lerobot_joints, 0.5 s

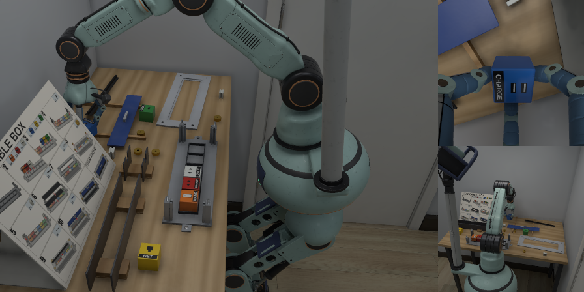R joints -1 36 77 0 56 -36, 571 7 878, 1 0 -100, 81 59 1, 41, tips 0 -29 146, 28 18 146, -20 12 145. Torso joints 215. Base. Camera 179 1072 1620, 0 -80 -59, -100 -4 6
{"j1.pos": -0.7, "j2.pos": 36.2, "j3.pos": 77.4, "j4.pos": -0.1, "j5.pos": 56.0, "j6.pos": -35.5, "grip.pos": 29, "thumb_x.pos": 0.0, "thumb_y.pos": -28.9, "thumb_z.pos": 146.2, "index_x.pos": 27.6, "index_y.pos": 18.1, "index_z.pos": 146.2, "middle_x.pos": -20.2, "middle_y.pos": 12.0, "middle_z.pos": 144.6, "t1.pos": 214.5, "forward.pos": 0.0, "left.pos": 0.0, "turn_left.pos": 0.0}

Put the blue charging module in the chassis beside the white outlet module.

{"j1.pos": 2.8, "j2.pos": 20.5, "j3.pos": 96.4, "j4.pos": 0.4, "j5.pos": 53.1, "j6.pos": -14.5, "grip.pos": 18, "thumb_x.pos": 0.0, "thumb_y.pos": -4.4, "thumb_z.pos": 134.9, "index_x.pos": -0.4, "index_y.pos": -4.9, "index_z.pos": 129.2, "middle_x.pos": 2.3, "middle_y.pos": -1.1, "middle_z.pos": 132.0, "t1.pos": 214.5, "forward.pos": 0.0, "left.pos": -0.1, "turn_left.pos": 0.0}
